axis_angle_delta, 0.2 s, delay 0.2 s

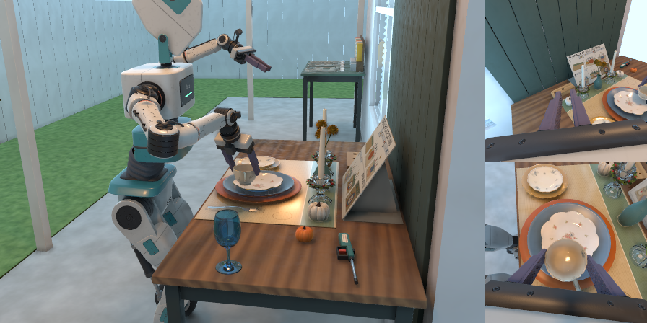R 374 -112 110, 19 47 -86, 93 -37 0, 89. L 406 412 411, 79 -44 -43, -49 -87 0, 20. Base. Camera 611 -1765 679, -14 94 -31, 99 14 -3

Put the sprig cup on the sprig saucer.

right position: 1.3 10.1 0.2; rotation: 0.09 -0.05 0.99 2.8; gripper: 8.4
left position: 0.0 0.0 0.0; rotation: -0.54 -0.39 -0.75 0.1
base: 0.0 0.0 0.0
